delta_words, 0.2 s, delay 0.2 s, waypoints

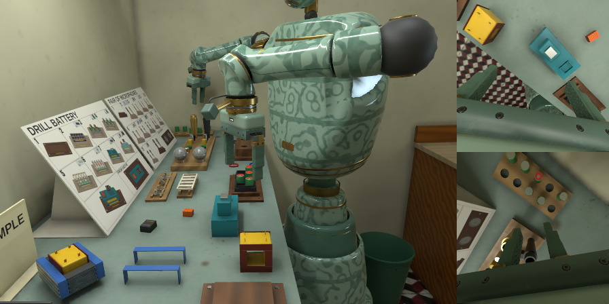R -153 213 1588, -10 98 16, 70 -4 72, 35. L 23 237 681, 0 100 0, -47 0 88, 110. Base. Camera 1198, -1 29 96, 100 3 0

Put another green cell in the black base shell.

R left 34 down 37 away 81 tipaway 1 cw 16 tipleft 3 L away 1 B500500500
